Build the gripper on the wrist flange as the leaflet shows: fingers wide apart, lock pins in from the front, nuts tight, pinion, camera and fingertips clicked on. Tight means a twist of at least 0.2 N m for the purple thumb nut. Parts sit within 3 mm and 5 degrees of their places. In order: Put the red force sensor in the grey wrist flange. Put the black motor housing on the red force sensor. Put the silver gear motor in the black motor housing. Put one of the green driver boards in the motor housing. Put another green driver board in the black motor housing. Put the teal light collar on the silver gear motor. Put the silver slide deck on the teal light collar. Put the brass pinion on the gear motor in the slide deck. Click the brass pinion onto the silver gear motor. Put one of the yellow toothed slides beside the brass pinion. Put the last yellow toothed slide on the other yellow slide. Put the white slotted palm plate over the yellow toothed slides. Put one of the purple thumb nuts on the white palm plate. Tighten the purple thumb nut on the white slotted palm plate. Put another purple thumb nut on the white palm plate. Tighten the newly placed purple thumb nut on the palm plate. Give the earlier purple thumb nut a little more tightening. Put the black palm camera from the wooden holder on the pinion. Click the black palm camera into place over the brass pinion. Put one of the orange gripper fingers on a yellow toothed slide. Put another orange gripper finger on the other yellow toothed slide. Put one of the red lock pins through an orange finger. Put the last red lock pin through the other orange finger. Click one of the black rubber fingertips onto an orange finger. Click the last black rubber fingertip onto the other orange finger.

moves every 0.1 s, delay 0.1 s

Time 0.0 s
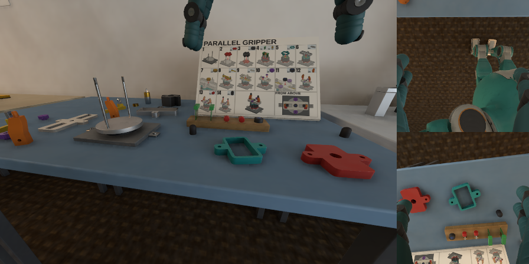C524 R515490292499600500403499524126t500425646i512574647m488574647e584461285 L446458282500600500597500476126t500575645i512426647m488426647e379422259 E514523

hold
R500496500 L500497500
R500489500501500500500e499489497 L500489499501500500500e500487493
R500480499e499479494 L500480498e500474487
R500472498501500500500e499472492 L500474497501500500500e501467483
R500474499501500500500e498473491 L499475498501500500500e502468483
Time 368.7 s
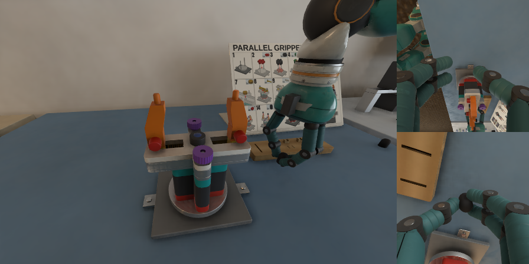C531 R546553311501600499548499412007t500488645i512513646m488513646e615483284 L431511278531595505491498600025t500522645i512479646m488479646e368453216 E491530

R492462498499491500500e496479506
R491454498499489499500
R490449497499488499500
R488450496498488500500i500494498m500490496
R483453494498488500500t500512495i500493498m500489496
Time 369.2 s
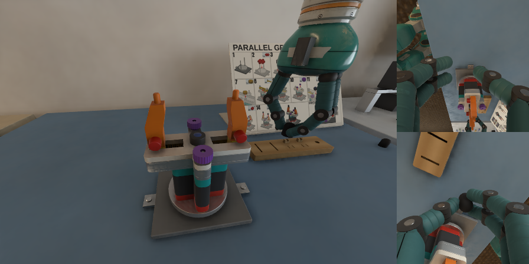C531 R542529310501600498564498423007t500488645i512513646m488513646e612471288 L431511278531595505491498600025t500522645i512479646m488479646e368453216 E491530

R477457492498488500500t500513494i500491497m500488495
R468464489499488500500t500512495i500492498m500489496
R461472487499488500500t500509496i500494498m500491497
R460483486498489500500
R462491487499491500500
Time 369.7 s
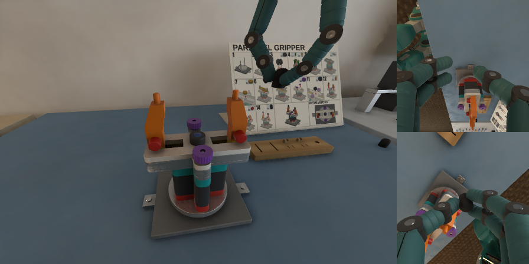C531 R526509304502600496580496440007t500488645i512513646m488513647e596464297 L431511278531595505491498600025t500522645i512479646m488479646e368453216 E491530

R470497490499493500500i500495498
R478500493499495501500
R489500496500497501500
R497500498
hold
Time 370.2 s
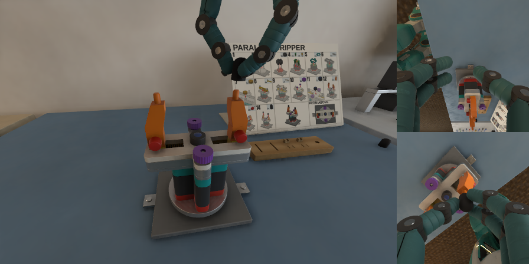C531 R514508300502600495585496448007t500488645i512513646m488513647e586464301 L431511278531595505491498600025t500522645i512479646m488479646e368453216 E491530

hold
R499504501499500499500
R499507501499500498500
R500508500
R500507500500500499500
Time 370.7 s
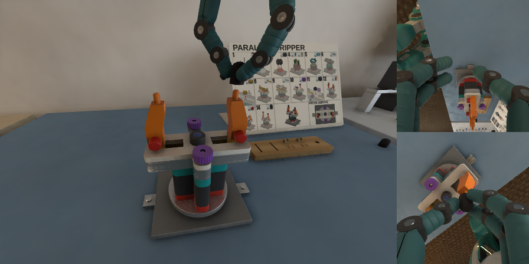C531 R514510300504600494585494448007t500488645i512513646m488513647e585466301 L431511278531595505491498600025t500522645i512479646m488479646e368453216 E491530

R500506500
R500504500
hold
Ri500494498m500490496
Rt500510495i500493497m500489495
